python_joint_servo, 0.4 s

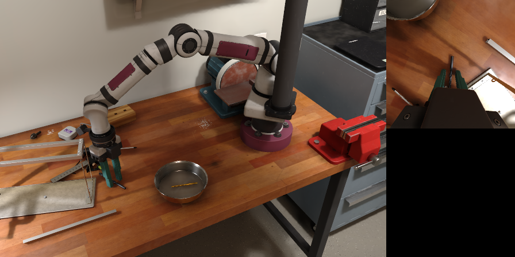R joints -41 64 61 -13 67 -142, 378 355 13, -8 3 -100, 32 95 0, 24. Camera -95 1032 791, 26 -76 -60, -95 -32 -1
arm.servo_j([-0.719, 1.121, 1.068, -0.230, 1.170, -2.471])
arm.gripper.move(0.024)

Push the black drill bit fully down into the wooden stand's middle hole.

arm.gripper.move(0.000)
